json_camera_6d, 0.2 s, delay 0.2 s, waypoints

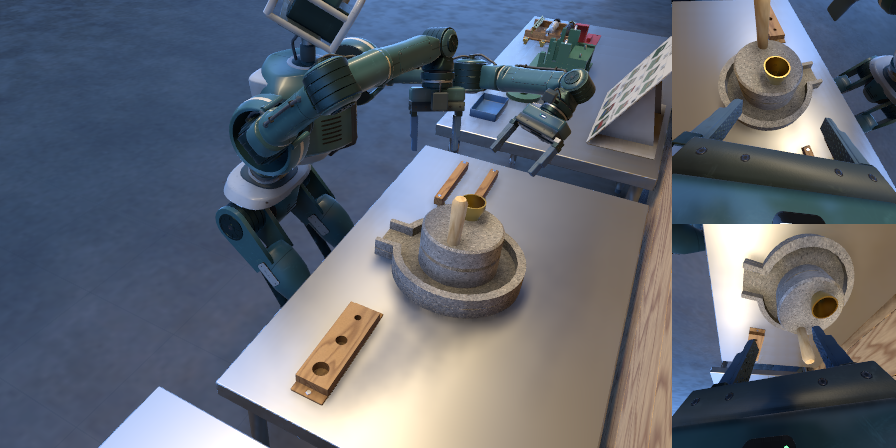R 212 -171 1204, 1 95 30, 100 -1 1, 76. L 405 -150 1270, -65 76 11, -50 -53 68, 110. Base. Camera 887, 1 -79 -61
{"right": {"position": [0.212, -0.171, 1.204], "rotation": [-0.008, -0.300, 0.954, 1.000, -0.009, 0.005], "gripper": 0.076}, "left": {"position": [0.405, -0.150, 1.270], "rotation": [-0.575, -0.387, -0.721, -0.503, -0.528, 0.684], "gripper": 0.110}, "base": [0.000, 0.000, 0.000]}

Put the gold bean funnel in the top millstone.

{"right": {"position": [0.209, -0.174, 1.204], "rotation": [-0.006, -0.306, 0.952, 1.000, -0.003, 0.005], "gripper": 0.076}, "left": {"position": [0.405, -0.150, 1.270], "rotation": [-0.576, -0.384, -0.722, -0.504, -0.529, 0.683], "gripper": 0.110}, "base": [0.000, 0.000, 0.000]}
